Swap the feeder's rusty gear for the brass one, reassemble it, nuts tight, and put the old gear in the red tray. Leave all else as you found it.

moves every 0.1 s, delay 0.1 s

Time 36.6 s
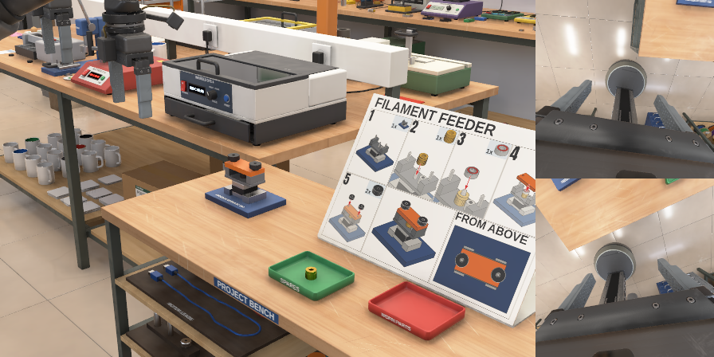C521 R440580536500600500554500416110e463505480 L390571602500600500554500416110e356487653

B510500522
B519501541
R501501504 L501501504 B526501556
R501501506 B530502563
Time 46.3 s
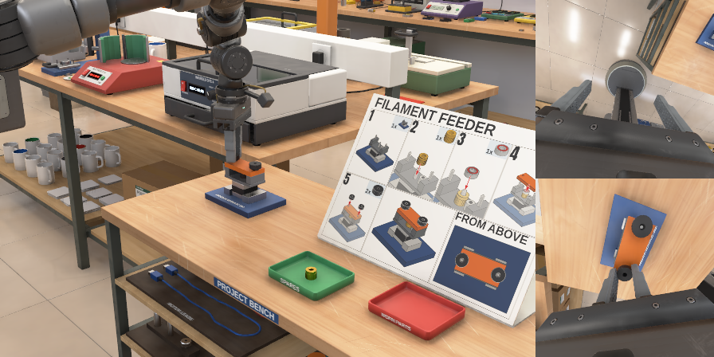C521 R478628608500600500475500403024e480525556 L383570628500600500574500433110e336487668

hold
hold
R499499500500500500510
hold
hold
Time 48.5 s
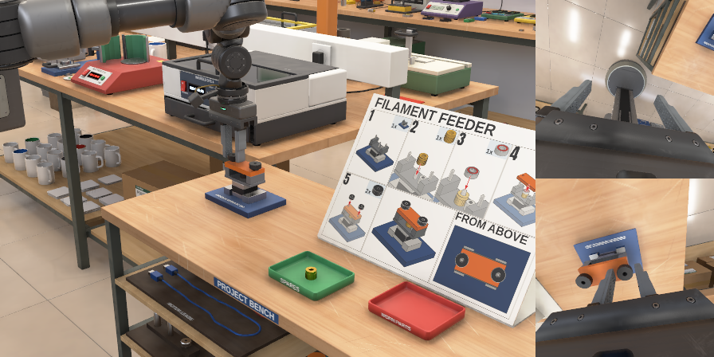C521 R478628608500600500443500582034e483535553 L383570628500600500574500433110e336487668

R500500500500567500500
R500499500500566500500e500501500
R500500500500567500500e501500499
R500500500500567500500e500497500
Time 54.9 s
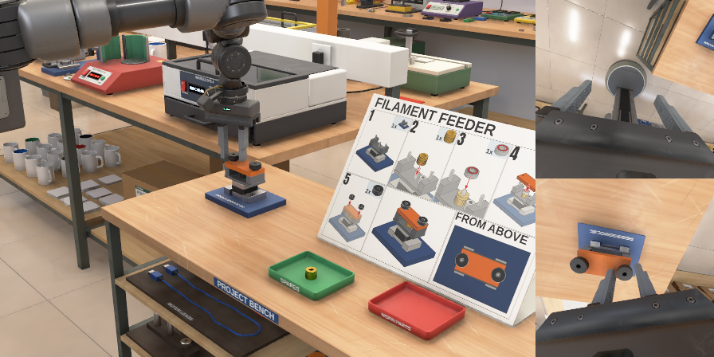C521 R478628608500600500414500551034e483535553 L383570628500600500574500433110e336487668

R499499500500566500500e500500500
R499500500500567500500e500501500
R500500499500567500500e499495501
R500500500500567500500
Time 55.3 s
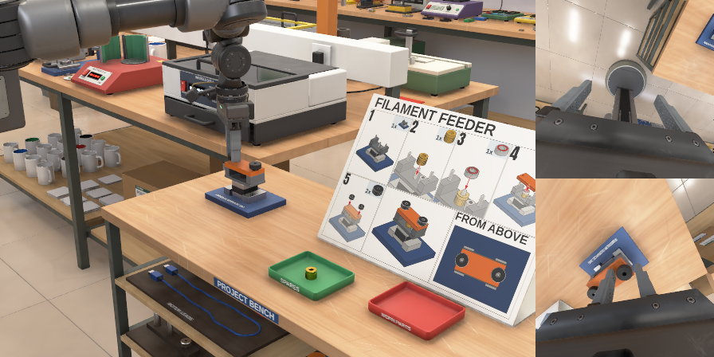C521 R478628608500600500483500599034e483535553 L383570628500600500574500433110e336487668

R500499500500567500500e500497500
R500500500500567500500
R500500500500566500500e500497500
R499500500500566500500
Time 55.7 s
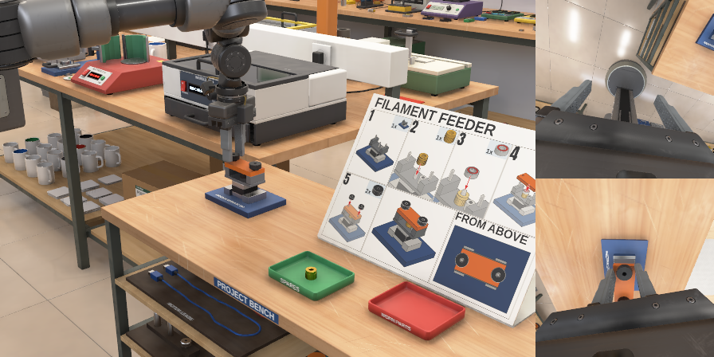C521 R478628609500600500564500577034e483535552 L383570628500600500574500433110e336486668

R500500499500566500500e499495501
R500500500500567500500
R500500500500567500500e500498500
R499500500500567500500e501501499
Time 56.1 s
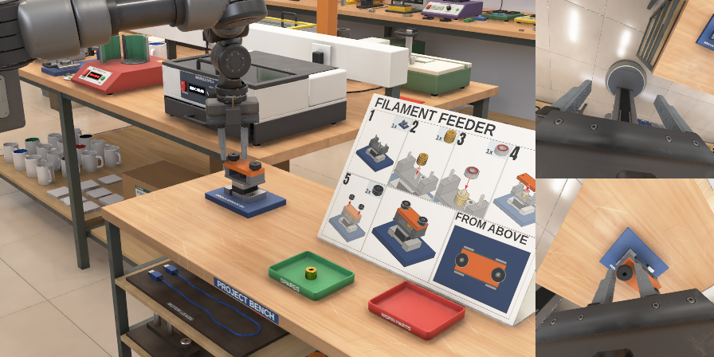C521 R478628608500600500600500501034e483535553 L383570628500600500574500433110e336487668

R500499500500563500500
R500499500500542500500
R500500500500520500500
hold
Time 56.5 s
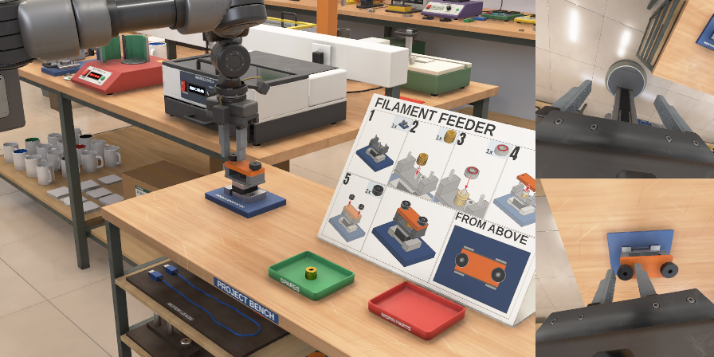C521 R478628608500600500578500437034e484536552 L383570628500600500574500433110e336487668

hold
hold
R500500499500500500466
hold
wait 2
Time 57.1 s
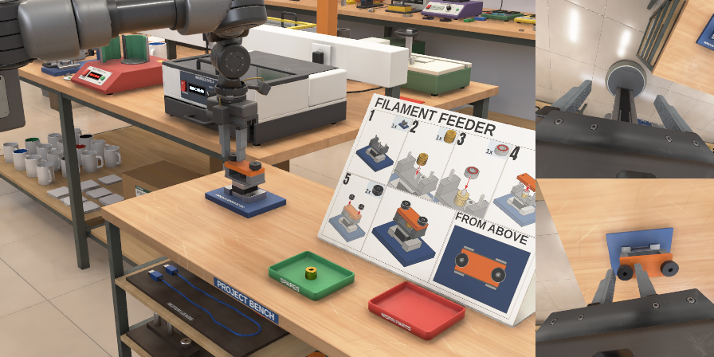C521 R478628608501600500577500436027e484537552 L383570628500600500574500433110e336487668

hold
hold
R500500500500487500500
R500500500500464500500e499491501
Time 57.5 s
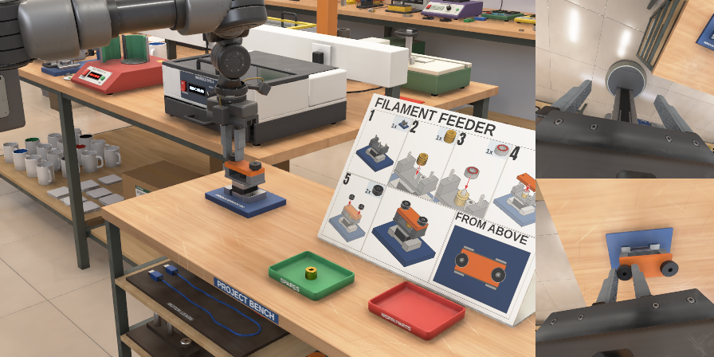C521 R478628608501600500579500439025e484537552 L383570628500600500574500433110e336487668

R500500500500444500500
R500500500500435500500
R500500500500433500500e497486503
R500500500500432500500
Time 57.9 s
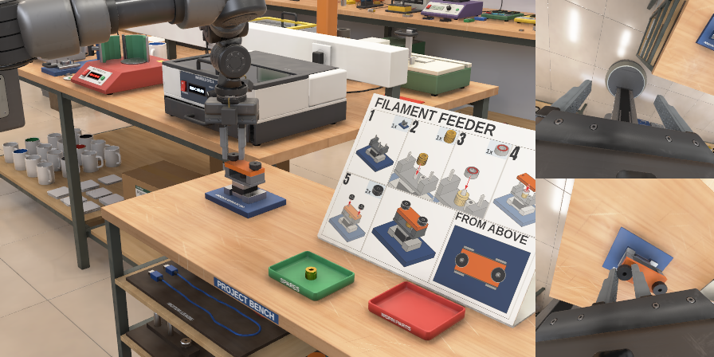C521 R478628608500600500600500500025e483534553 L383570628500600500574500433110e336487668

R500500500499432500500
R500500500499433500500e495486505
R500499500499434500500
R500499500499434500500e497493503
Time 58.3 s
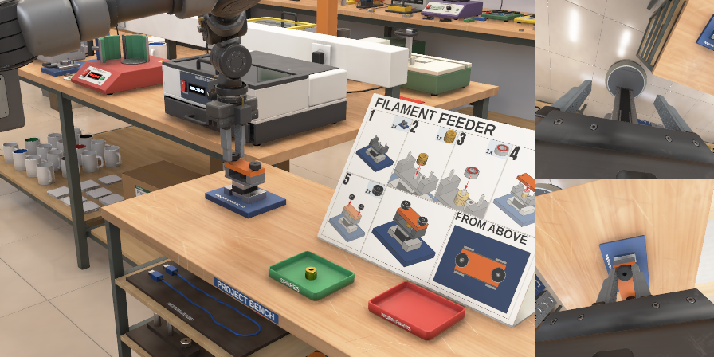C521 R478628608500600500556500583025e481527555 L383570628500600500574500433110e336487668

R500499500499433500500e500500500
R500499500500433500500
R500499500499433500500e500500500
R500499500499433500500
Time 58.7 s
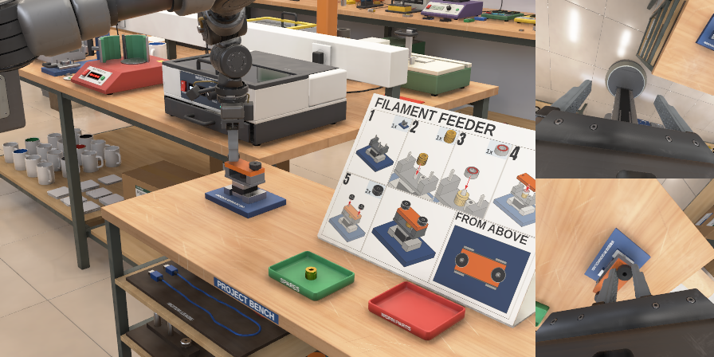C521 R478628608500600500483500599025e481527555 L383570628500600500574500433110e336487668

R500499500500433500500e500503501
R500499500500433499500
R500499500500434499500e500500500
R500499500500434499500e499500502
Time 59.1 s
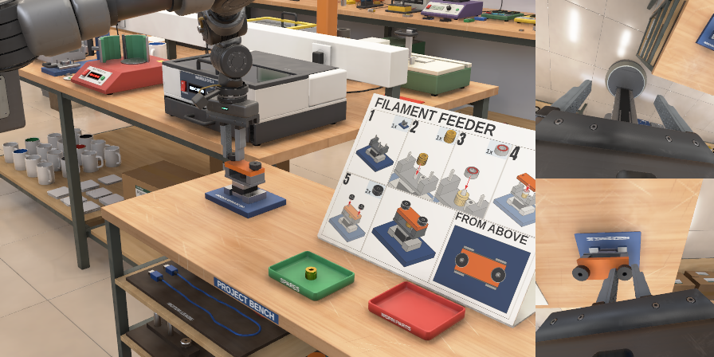C521 R478628608500600500409500541025e481526555 L383570628500600500574500433110e336487668

R500499500500433499500e501502499
R500499500500433499500
R500499500500433499500e499500502
R500499500500433499500e500500500
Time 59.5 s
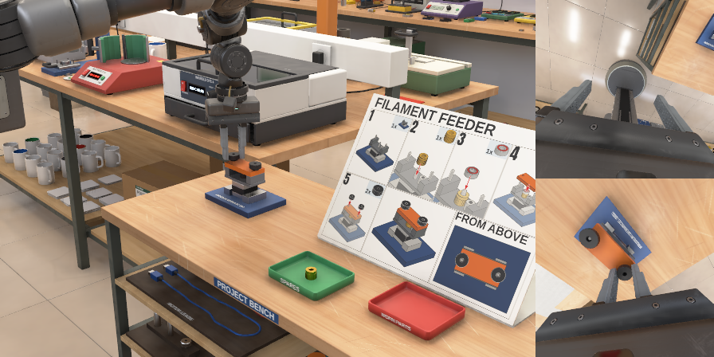C521 R478628608500600500406500467025e481527555 L383570628500600500574500433110e336487668

R500499500500433500500e500500500
R500499500500434500500
R500499500500446500500
R500499500500469500500
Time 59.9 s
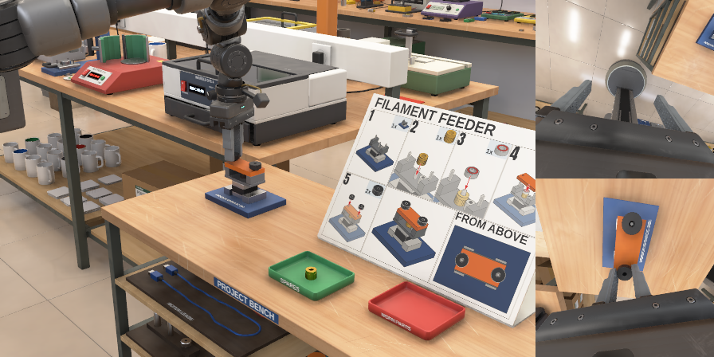C521 R478628608500600500470500405025e480525556 L383570628500600500574500433110e336487668

hold
hold
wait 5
R500498500500500500510
R500498500500500500509
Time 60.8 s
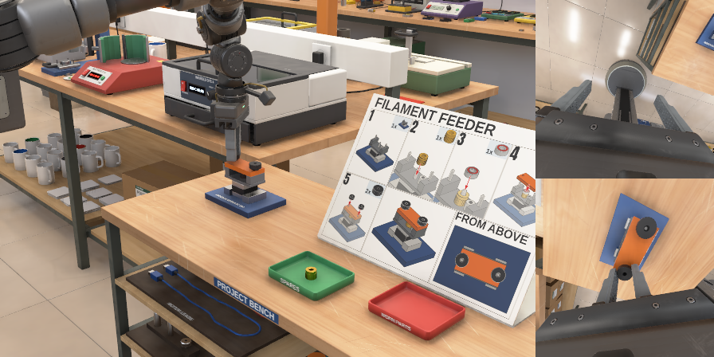C521 R478628608500600500479500402025e480524556 L383570628500600500574500433110e336487668

hold
R499499500
R499500500500513500500
R500501500500536500500
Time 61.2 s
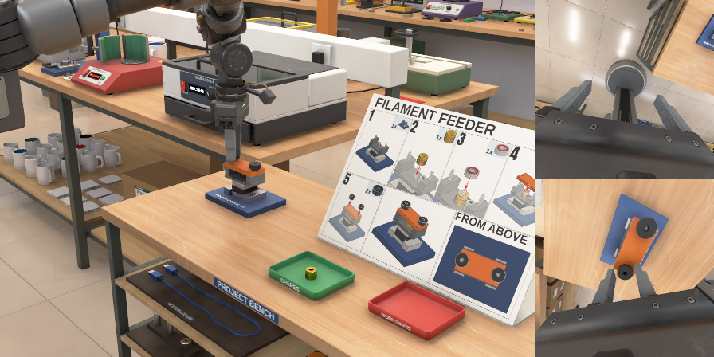C521 R478627608500600500479500402034e480524556 L383570628500600500574500433110e336487668

R500501500500556500500
R500500500500565500500
R500500499500567500500
R500500500500566499500
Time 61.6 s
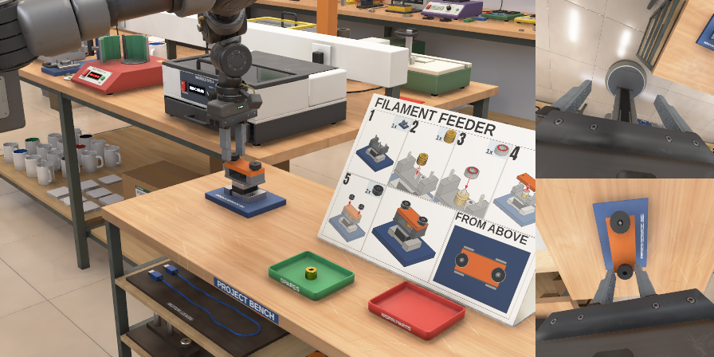C521 R478627608500600500428500431034e482528555 L383570628500600500574500433110e336487668

R500500500500567499500
R500500500500567500500
R500500499500567500500e504510495
R500500500500566500500e501502499
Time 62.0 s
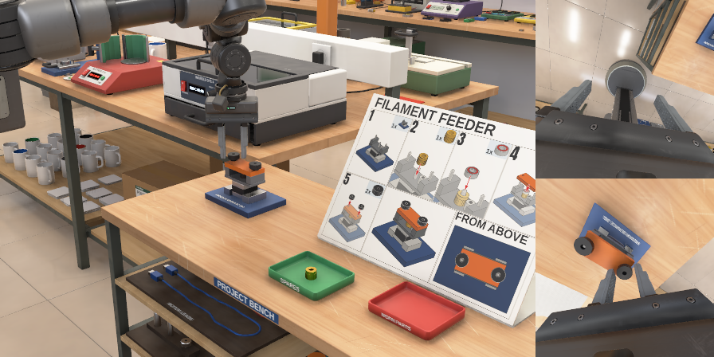C521 R478627608500600500401500511034e483534553 L383570628500600500574500433110e336487668

R500499500500566500500
R499500500500566500500e499497501
R499500500500567500500
R500500500500567500500e499496501
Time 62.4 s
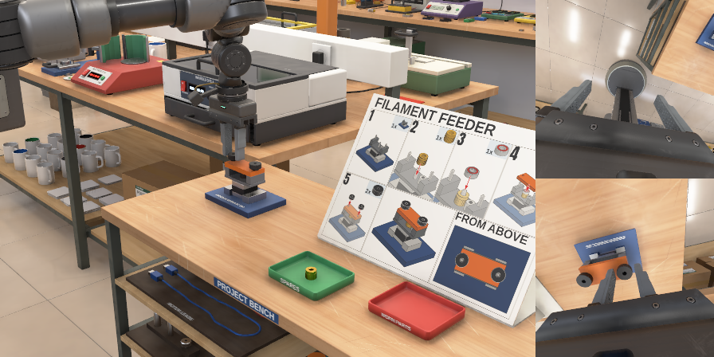C521 R478627608500600500443500582034e484535552 L383570628500600500574500433110e336487668

R500500500500567500500
R500500500500567500500e500497500
R499500500500567500500e500499500
R500499500500567500500e499495501
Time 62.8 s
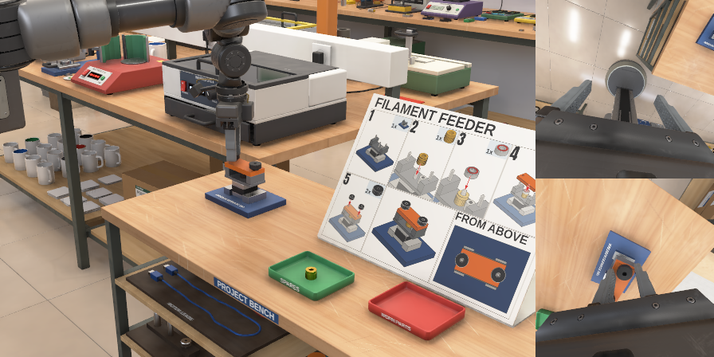C521 R478627608500600500526500597034e484535552 L383570628500600500574500433110e336487668

R500500500500567500500e500499500
R500500500500566500500e500501500
R500500499500566500500e500501500
R500500500500566500500e500500500
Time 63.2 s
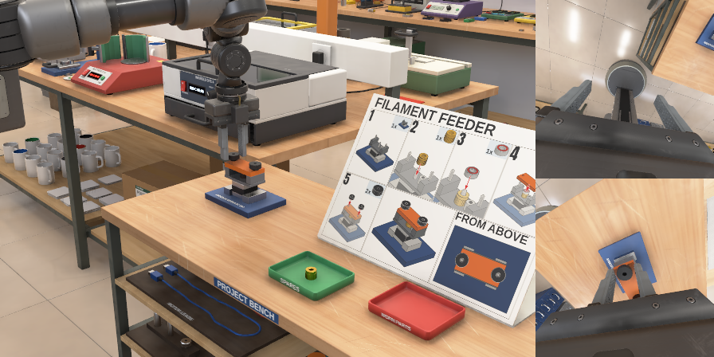C521 R478627608500600500591500543034e483534553 L383570628500600500574500433110e336487668

R500499500500567500500e500498500
R499500500500567500500
R500500500500554500500
R500500500500531500500
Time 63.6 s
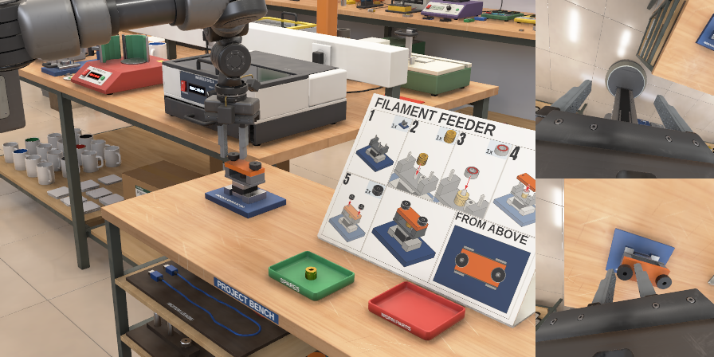C521 R478627608501600500591499459034e483535553 L383570628500600500574500433110e336487668

R501500500500511500500
hold
hold
hold
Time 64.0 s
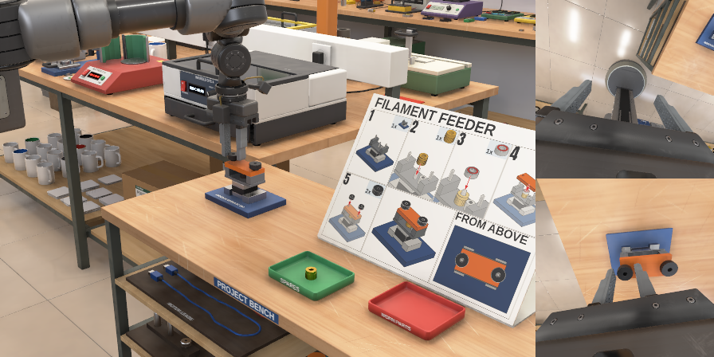C521 R478627608500600500577500436034e484537552 L383570628500600500574500433110e336487668

hold
R500500500500500500466
hold
hold
hold
